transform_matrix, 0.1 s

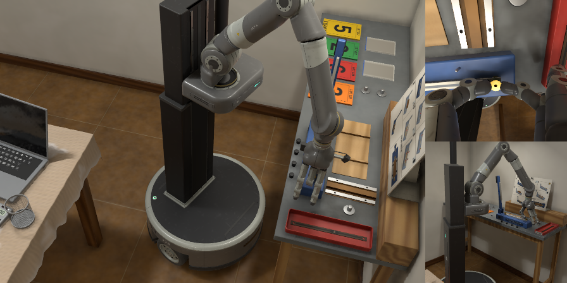R 529 -62 74, 0 0 -100, 26 -97 1, 14, tips 0 -20 157, 30 104 173, 0 17 159, -30 102 173. Base. Camera 921 -1196 1495, -40 54 -74, 79 61 2
matrix: 0.967 0.256 0.004 0.529 0.256 -0.967 -0.004 -0.062 0.003 0.005 -1.000 0.074; gripper: 0.014; thumb: 0.000 -0.020 0.157; index: 0.030 0.104 0.173; middle: 0.000 0.017 0.159; ring: -0.030 0.102 0.173
base: 0.000 0.000 0.000

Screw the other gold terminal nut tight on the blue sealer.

matrix: 0.980 0.198 0.004 0.529 0.198 -0.980 -0.004 -0.062 0.003 0.005 -1.000 0.072; gripper: 0.000; thumb: 0.000 -0.010 0.153; index: 0.030 0.108 0.170; middle: 0.000 0.002 0.151; ring: -0.030 0.098 0.175
